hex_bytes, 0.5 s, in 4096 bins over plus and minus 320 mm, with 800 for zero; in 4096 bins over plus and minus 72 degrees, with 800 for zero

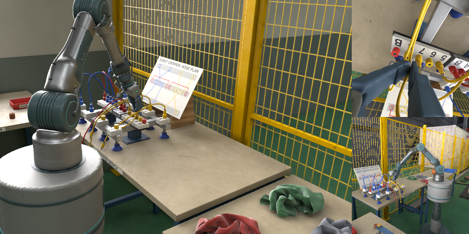R -168 574 1672, 29 91 28, -64 -3 77, 3. Base. Camera 1599, 1 34 94, 100 -4 0

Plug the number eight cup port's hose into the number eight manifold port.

93291C61D8138C5823FEF800800800
